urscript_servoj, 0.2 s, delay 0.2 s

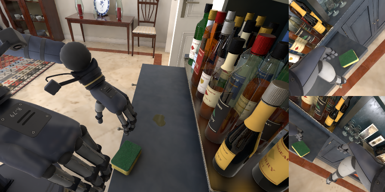R joints 86 32 -60 99 57 -99 56, 590 -124 244, 0 0 -100, 100 0 0, 96, tips 15 -12 123, 21 106 124, 4 106 125, -13 107 122, -28 104 102. L joints 68 26 -58 97 47 -86 41, 602 66 126, -1 0 -100, -96 29 1, 82, tips 15 1 124, 21 -95 125, 4 -95 125, -12 -96 122, -27 -94 107. Torso joints 568. Camera 714 -244 497, -6 78 -62, 99 11 5
servoj([1.4994, 0.5536, -1.0542, 1.7340, 0.9918, -1.7333, 0.9725]) # right
rq_move(0) # right
set_thumb([0.015, -0.012, 0.123]) # right
set_index([0.021, 0.106, 0.124]) # right
set_middle([0.004, 0.106, 0.125]) # right
set_ring([-0.013, 0.107, 0.122]) # right
set_little([-0.028, 0.104, 0.102]) # right
servoj([1.1938, 0.4540, -1.0102, 1.6986, 0.8203, -1.5067, 0.7130]) # left
rq_move(38) # left
set_thumb([0.015, 0.001, 0.124]) # left
set_index([0.021, -0.095, 0.125]) # left
set_middle([0.004, -0.095, 0.125]) # left
set_ring([-0.012, -0.096, 0.122]) # left
set_little([-0.027, -0.094, 0.107]) # left
set_torso([0.568])

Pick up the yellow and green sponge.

servoj([1.4996, 0.5757, -1.0424, 1.7492, 1.0035, -1.7398, 0.9635]) # right
servoj([1.1637, 0.3264, -1.0645, 1.4679, 0.7573, -1.3371, 0.6085]) # left
rq_move(39) # left
set_thumb([0.015, 0.002, 0.124]) # left
